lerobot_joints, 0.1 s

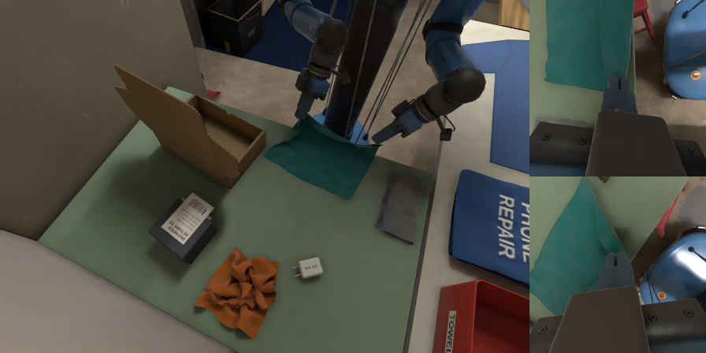R joints -41 -17 127 -21 -94 84, 358 -81 81, 42 -10 -90, -68 -69 -24, 2. L joints 10 -19 128 30 -99 -108, 352 154 88, 21 -46 -86, -93 18 -32, 1. Torso joints 703. Base. Camera 889 78 702, -41 -23 -88, -45 89 -2
{"right_j1.pos": -40.6, "right_j2.pos": -16.6, "right_j3.pos": 126.6, "right_j4.pos": -20.8, "right_j5.pos": -94.1, "right_j6.pos": 83.6, "right_grip.pos": 3, "left_j1.pos": 10.4, "left_j2.pos": -19.1, "left_j3.pos": 128.1, "left_j4.pos": 30.0, "left_j5.pos": -99.2, "left_j6.pos": -107.8, "left_grip.pos": 1, "t1.pos": 702.9, "forward.pos": 0.0, "left.pos": 0.0, "turn_left.pos": 0.0}

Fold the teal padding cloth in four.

{"right_j1.pos": -39.0, "right_j2.pos": -15.7, "right_j3.pos": 127.5, "right_j4.pos": -21.0, "right_j5.pos": -95.4, "right_j6.pos": 82.7, "right_grip.pos": 6, "left_j1.pos": 9.2, "left_j2.pos": -15.5, "left_j3.pos": 126.7, "left_j4.pos": 30.6, "left_j5.pos": -100.8, "left_j6.pos": -107.1, "left_grip.pos": 0, "t1.pos": 702.9, "forward.pos": 0.0, "left.pos": -0.1, "turn_left.pos": 0.0}
